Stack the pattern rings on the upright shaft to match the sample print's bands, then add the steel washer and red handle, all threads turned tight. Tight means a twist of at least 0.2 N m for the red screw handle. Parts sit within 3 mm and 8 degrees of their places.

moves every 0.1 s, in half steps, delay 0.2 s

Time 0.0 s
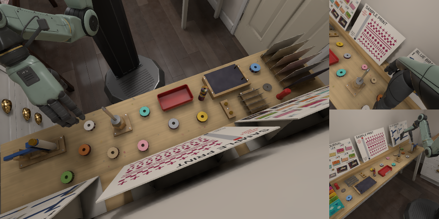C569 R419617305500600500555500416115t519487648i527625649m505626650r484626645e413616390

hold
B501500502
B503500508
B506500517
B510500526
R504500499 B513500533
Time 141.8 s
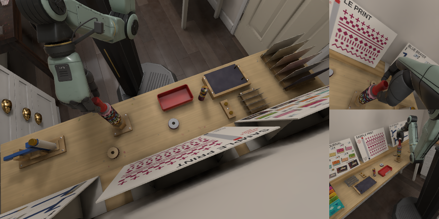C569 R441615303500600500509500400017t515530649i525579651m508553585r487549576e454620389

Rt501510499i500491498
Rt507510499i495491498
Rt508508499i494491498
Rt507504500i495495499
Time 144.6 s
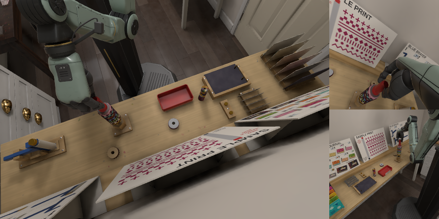C569 R441616303500600500509500400002t505540649i534569651m508553585r487549576e454620389

Rt511505498i493494498
Rt510507498i494493498
Rt509508498
Rt504499500i497501500
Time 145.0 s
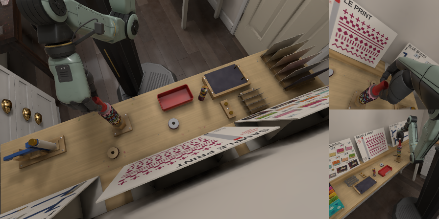C569 R441616303500600500509500400010t515535649i525574651m508553585r487549576e454620389

Rt502496500i499504500
Rt500496500i500505500
Rt495497500i505503500
Rt488502500i511499500
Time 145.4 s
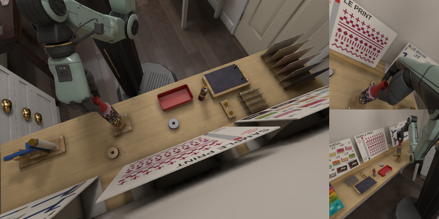C569 R440616303500600500509500400013t519532649i521576651m508553585r487549576e454620389

Rt484507500i515494500
Rt486509500i514491500
Rt494509499i506491499
Rt502509499i498491498
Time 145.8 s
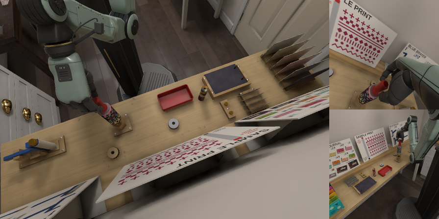C569 R440616303500600500509500400014t508532649i532577651m508553585r487549576e454620389

Rt507510499i494490498
Rt509506500
Rt508504500i496494498
Rt508504500i495495498
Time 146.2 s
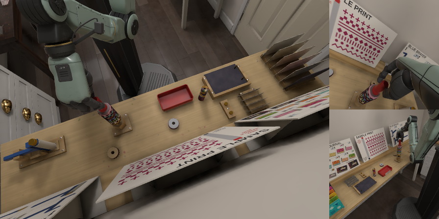C569 R441616303500600500509500400000t503542648i537568650m508553585r487549576e454620389

Rt508503499i494496497
Rt510503499i493497498
Rt512503499i493496498
Rt512505499i493495498
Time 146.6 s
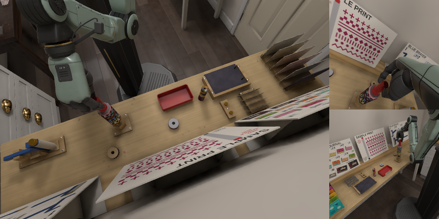C569 R441616303500600500509500400003t507539649i533570650m508553585r487549576e454620389

Rt512506498i494494497
Rt510508498i495493498
Rt505499499i496501499
Rt503497500i498503500
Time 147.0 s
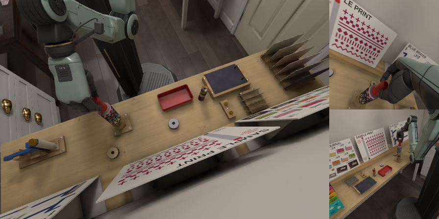C569 R441616303500600500509500400010t514535649i525574651m508553585r487549576e454620389

Rt501495500i499505500
Rt498497500i503503500
Rt491500500i509500500
Rt484505500i514495500
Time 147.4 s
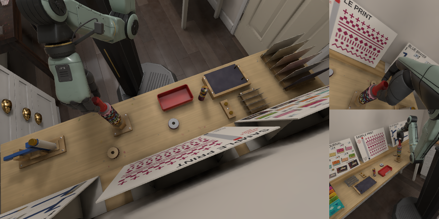C569 R441616303500600500509500400015t519531649i521578651m508553585r487549576e454620389

Rt484509500i515492500
Rt490509500i509491500
Rt499509499i501491499
Rt506510499i495490498
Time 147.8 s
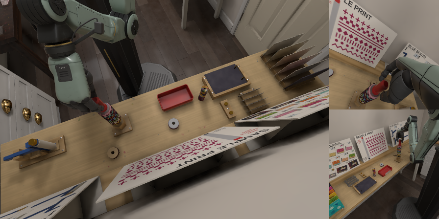C569 R440616303500600500509500400011t505534649i535575651m508553585r487549576e454620389

Rt508509499i494491497
Rt508504500i495494498
Rt508503500i495495498
Rt510503500i495496498
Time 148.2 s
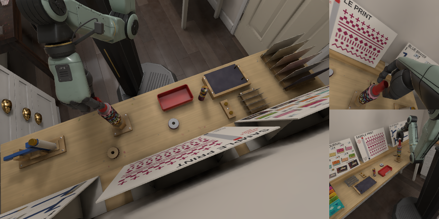C569 R441616303500600500509500400000t503542648i536568650m508553585r487549576e454620389

Rt510503499i494496498
Rt511504499i493496498
Rt512505498i493495497
Rt511506498i493494497
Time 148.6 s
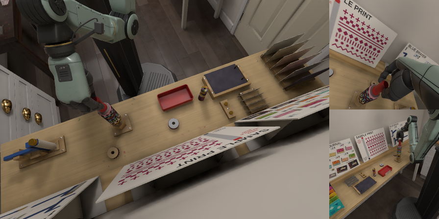C569 R441616303500600500509500400004t507539649i533571651m508553585r487549576e454620389

Rt510507498i494493498
Rt509508498i496492498
Rt504498500i498502500
Rt502495500i500504500
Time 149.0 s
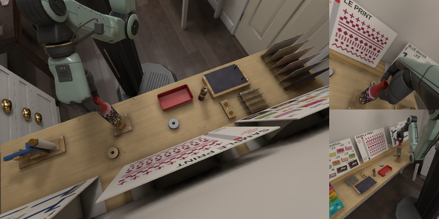C569 R441616303500600500509500400010t516534649i523575651m508553585r487549576e454620389

Rt499496500i501505500
Rt494498500i506502500
Rt487503500i512498500
Rt483507500i515493500
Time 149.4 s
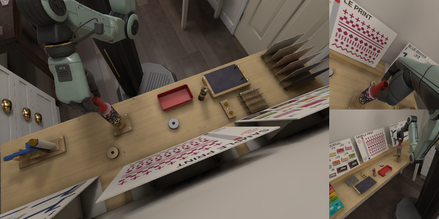C569 R440616303500600500509500400016t519530649i522578651m508553585r487549576e454620389

Rt487509499i512491499
Rt495509499i504491499
Rt504510499i498491498
Rt508510500i494490498
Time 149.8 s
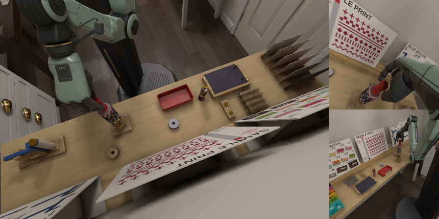C569 R441616303500600500509500400008t502535649i537573651m508553585r487549576e454620389

Rt508505500i495493498
Rt507504500i495495498
Rt508503499i495496498
Rt509503499i495496498
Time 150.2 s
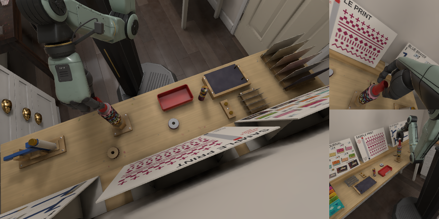C569 R441616303500600500509500400000t505542649i535567650m508553585r487549576e454620389

Rt511503499i494496498
Rt511504499i493496498
Rt512505498i493495497
Rt511507498i493494498
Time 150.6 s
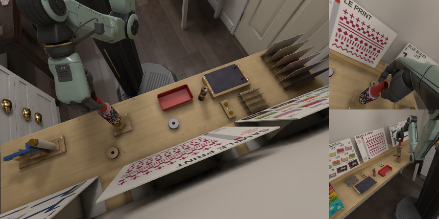C569 R441616303500600500509500400005t508538649i531571651m508553585r487549576e454620389

Rt510508498
Rt505499500i497501500
Rt502496500i499503500
Rt501495500i500505500
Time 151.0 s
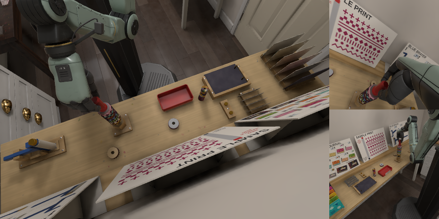C569 R441616303500600500509500400011t517534649i522575651m508553585r487549576e454620389

Rt496497500i503503500
Rt490501500i510500500
Rt484506500i515494500
Rt485509500i515491500
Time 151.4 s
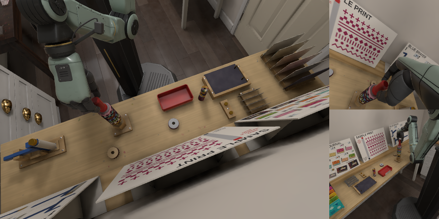C569 R441616303500600500509500400017t519530649i522579651m508553585r487549576e454620389

Rt492509499i508491499
Rt500510499i499491498
Rt506510499i494491498
Rt508509499i494491498
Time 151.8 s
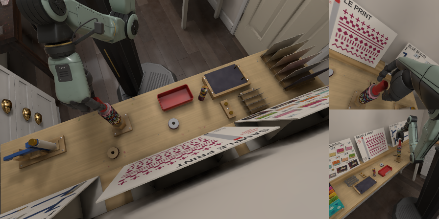C569 R441616303500600500509500400006t501537649i539571651m508553585r487549576e454620389

Rt508504500i496494499
Rt509503500i496495498
R500502500t509503500i494496498
Rt510503499i493496497
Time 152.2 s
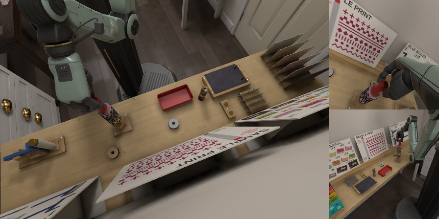C569 R441616303500600500509500400000t504542648i536567651m508553585r487549576e454620389

Rt512504499i493496498
Rt513505498i493495497
Rt512506498i493495498
Rt510507498i494493498
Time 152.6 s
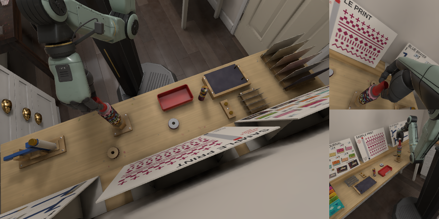C569 R441616303500600500509500400006t509537649i530571650m508553585r487549576e454620389

Rt508509498i497492498
Rt503498500i498503500
Rt502495500i500505500
Rt499496500i502505500
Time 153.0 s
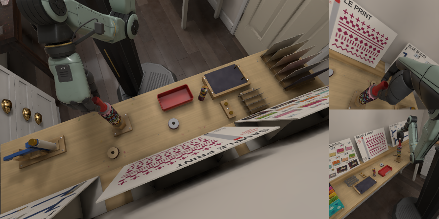C569 R441616303500600500509500400011t518534649i521575651m508553585r487549576e454620389

Rt492498500i507501500
Rt485504500i513496500
Rt483508500i515492500
Rt489510500i511491500
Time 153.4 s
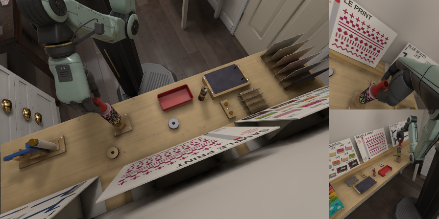C569 R441616303500600500509500400017t517530649i524579651m508553585r487549576e454620389

Rt498509500i503492499
Rt505510499i496491498
Rt508509499i494490497
Rt508505500i496494499
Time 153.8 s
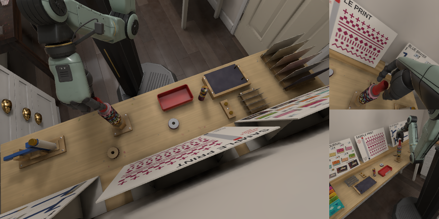C569 R441616303500600500509500400003t501539649i539570651m508553585r487549576e454620389

Rt508503500i496495499
Rt508503499i495496498
Rt509503499i494496497
Rt510503498i493497497
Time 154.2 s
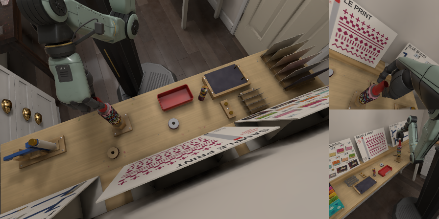C569 R441616303500600500509500400000t506541649i535568651m508553585r487549576e454620389

Rt512504498i493496497
Rt512506498i493495498
Rt511507498i494493498
Rt509508498i495493498
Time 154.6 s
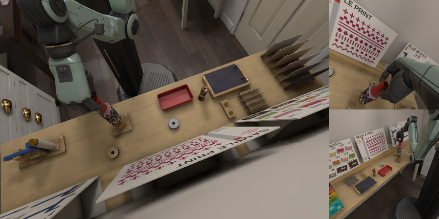C569 R441616303500600500509500400007t510536648i529573650m508553585r487549576e454620389

Rt504499500i497501500
Rt502496500i499504500
Rt500496500i500505500
Rt495497500i505503500
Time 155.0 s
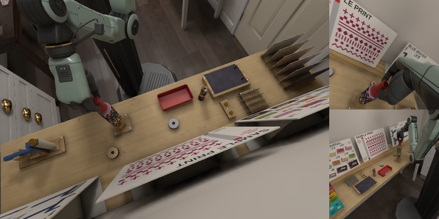C569 R441616303500600500509500400011t519533649i521575651m508553585r487549576e454620390

Rt488502500i511499500
Rt484507500i516494500
Rt485509500i513491500
Rt494509499i506491499
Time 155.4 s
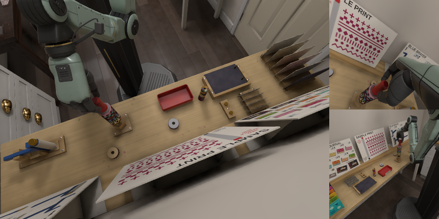C569 R441616303500600500509500400017t514530649i526579651m508553585r487549576e454620389

Rt502509499i498491498
Rt508510499i494490498
Rt509506500
Rt508504500i496494498
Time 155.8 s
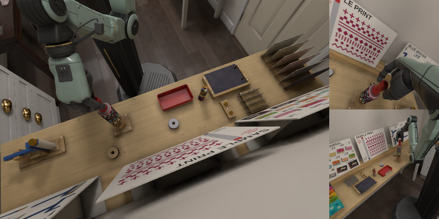C569 R441616303500600500509500400001t502541648i538569650m508553585r487549576e454620389

Rt508503500i495495498
Rt509503500i494496498
Rt510503499i493496498
Rt512504498i493496497
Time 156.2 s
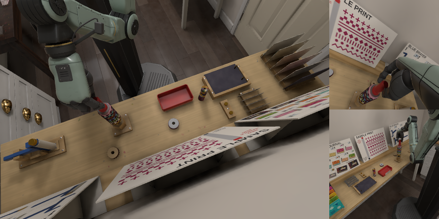C569 R441616303500600500509500400002t505540649i534569651m508553585r487549576e454620389

Rt512505498i493495497
Rt512506498i494494497
Ri495493498
Rt504499500i496501500
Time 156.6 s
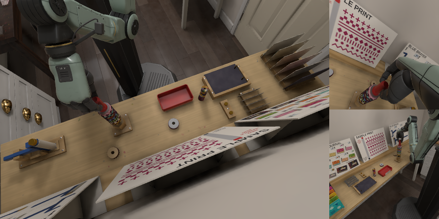C569 R441616303500600500509500400008t512536649i527573650m508553585r487549576e454620389

Rt502497500i498503500
Rt502495500i500505500
Rt498497500i503503500
Rt491500500i509501500
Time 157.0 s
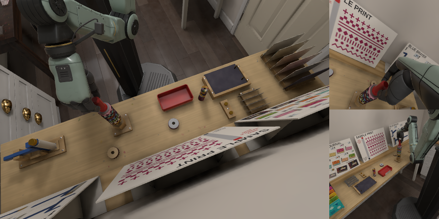C569 R441616303500600500509500400013t518532649i521576651m508553585r487549576e454620389

Rt485505500i514495500
Rt484509500i515492500
Rt490509500i509491500
Rt499509499i501491499
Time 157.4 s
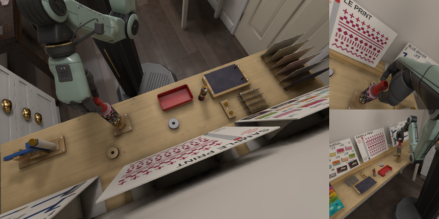C569 R441616303500600500509500400013t508532649i533577651m508553585r487549576e454620389

Rt506510499i495490498
Rt508509499i494491498
Rt508504500i496495498
Ri496495498
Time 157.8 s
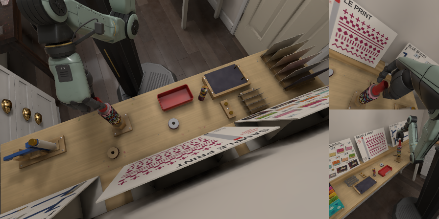C569 R441616303500600500509500400000t503542648i537567650m508553585r487549576e454620389

Rt509502500i495496498
Rt510502499i494496498
Rt511503499i493496498
Rt512504498i493495497
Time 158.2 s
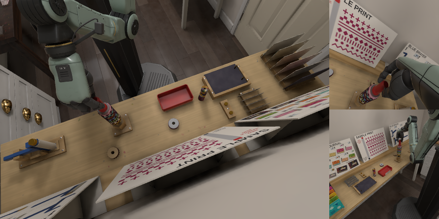C569 R441616303500600500509500400001t505541649i534569651m508553585r487549576e454620389

Rt512506498i493494497
Rt511507498i494493497
Rt509509498
Rt503499500i497502500
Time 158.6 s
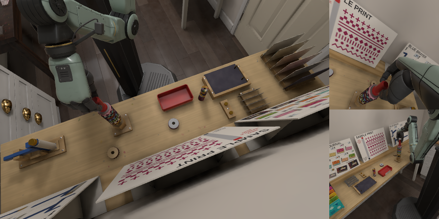C569 R441616303500600500509500400009t513535649i526574651m508553585r487549576e454620389

Rt502496500i499505500
Rt500496500i501505500
Rt494498500i506502500
Rt487502500i512497500
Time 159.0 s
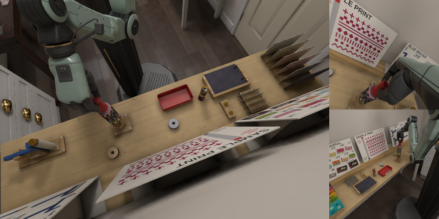C569 R441616303500600500509500400015t519531649i521578650m508553585r487549576e454620389

Rt483507500i515493500
Rt487509500i512491500
Rt495509499i504492499
Rt504510499i498491498
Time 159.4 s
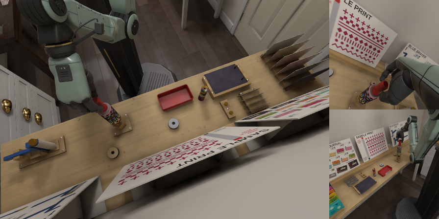C569 R441616303500600500509500400013t507532649i533576651m508553585r487549576e454620389

Rt508510499i494490498
Rt508505500i495493499
Rt507504500i495494499
Rt508503500i495495498
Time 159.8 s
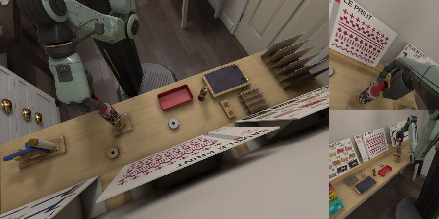C569 R441616303500600500509500400000t504542648i537568650m508553585r487549576e454620389

Rt510504499i495496497
Rt511504499i493496497
Rt512504498i493496497
Rt512505498i493495498
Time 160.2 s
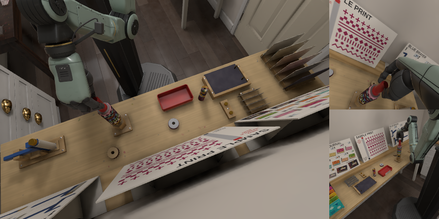C569 R441616303500600500509500400003t506539649i533570651m508553585r487549576e454620389

Rt511506498i494494498
Rt510508498
R500500502t504499500i496501500
Rt502497500i498504500
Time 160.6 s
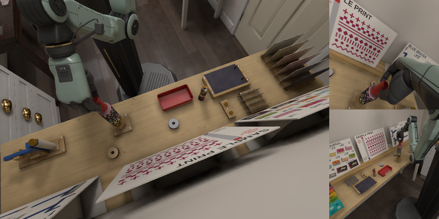C569 R441616303500600500509500400010t515534649i524574651m508553585r487549576e454620389

Rt501496500i499505500
Rt497497500i504503500
Rt490500500i510500500
Rt484505500i515494500
